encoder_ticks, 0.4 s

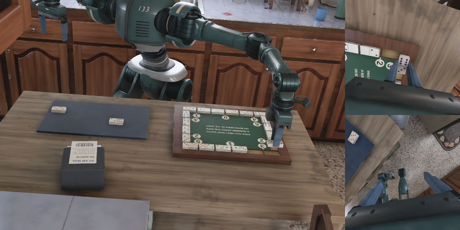R joints 121 53 -97 119 -66 97 -114, 364 -203 1063, 0 0 -100, 0 -100 0, 110. L joints 98 94 -98 57 -91 87 86, 284 743 915, 4 3 -100, 84 54 5, 24. Torso joints 351. Base. Camera 1454 1059 1647, -74 -46 -50, -56 83 7
3419,2655,946,3396,1302,3150,746,110,3161,3118,939,2698,1013,3038,3024,24,351,0,0,2048

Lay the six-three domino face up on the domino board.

3419,2654,946,3396,1302,3150,746,110,3158,3113,937,2691,1014,3033,3028,15,351,0,0,2048
